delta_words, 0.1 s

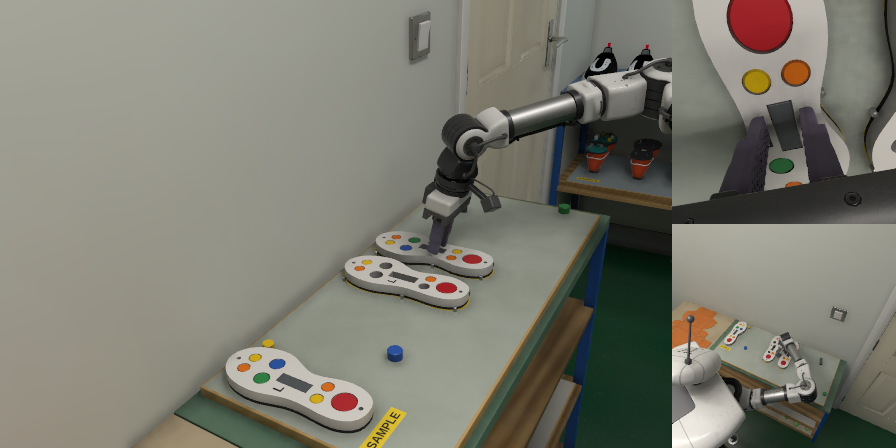R 165 569 1057, -17 98 12, -55 0 -84, 26. Base. Camera 623, -2 44 90, 100 5 0

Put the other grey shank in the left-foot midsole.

R up 11 tipaway 0 open 6 B500500500
